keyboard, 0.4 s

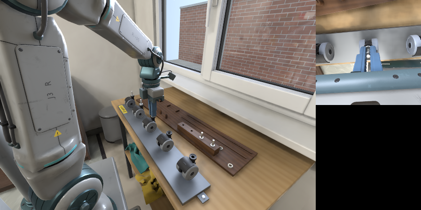R -29 310 515, 0 100 0, 49 0 -87, 7. Camera 407, -1 47 88, 100 3 0

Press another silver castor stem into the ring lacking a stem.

> r12 x7
